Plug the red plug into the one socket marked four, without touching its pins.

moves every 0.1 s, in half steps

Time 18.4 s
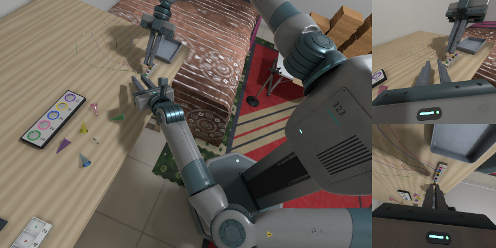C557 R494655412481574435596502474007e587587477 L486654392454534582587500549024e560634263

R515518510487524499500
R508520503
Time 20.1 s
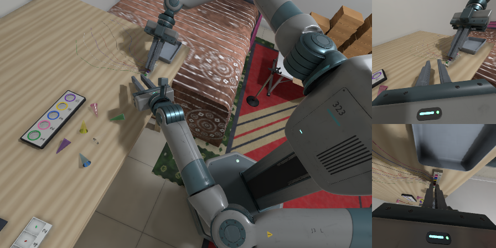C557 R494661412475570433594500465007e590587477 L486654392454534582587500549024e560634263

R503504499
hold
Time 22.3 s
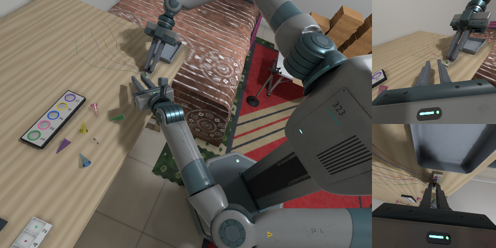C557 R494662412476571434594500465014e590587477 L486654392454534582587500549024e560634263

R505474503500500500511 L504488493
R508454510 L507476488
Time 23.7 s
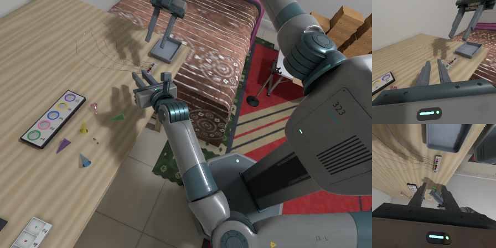C557 R498636421475571434594500465050e599585479 L487644388454534582587500549024e559631257

hold
hold
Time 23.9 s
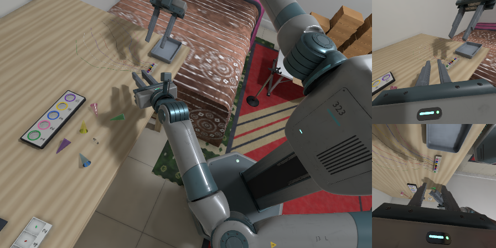C557 R498636421475571434594500465050e599585479 L487644388454534582587500549024e559631257

hold
hold
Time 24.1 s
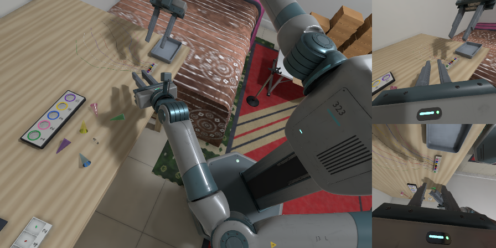C557 R498636421475571434594500465050e599585479 L487644388454534582587500549024e559631257

hold
hold
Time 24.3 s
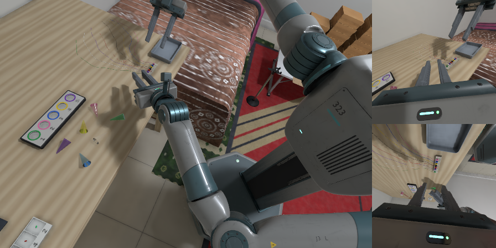C557 R498636421475571434594500465050e599585479 L487644388454534582587500549024e559631257

done
